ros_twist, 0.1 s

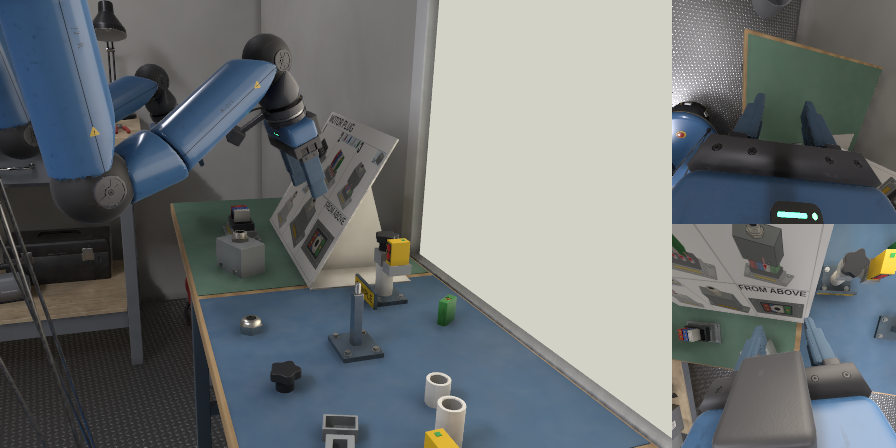R 499 -186 186, 41 3 -91, -16 -98 -11, 56. L 554 344 125, 42 12 -90, 84 -42 34, 52. Base. Camera -126 -941 410, 65 71 -29, 74 -67 3

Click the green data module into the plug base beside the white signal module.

right_twist: {linear: {x: 0.004, y: -0.280, z: 0.007}, angular: {x: 0.32, y: 0.03, z: -1.32}}
right_gripper: {position: 0.056}
left_twist: {linear: {x: 0.000, y: 0.000, z: 0.000}, angular: {x: 0.00, y: 0.00, z: 0.00}}
left_gripper: {position: 0.052}
cmd_vel: {linear: {x: 0.000, y: 0.000}, angular: {z: 0.00}}
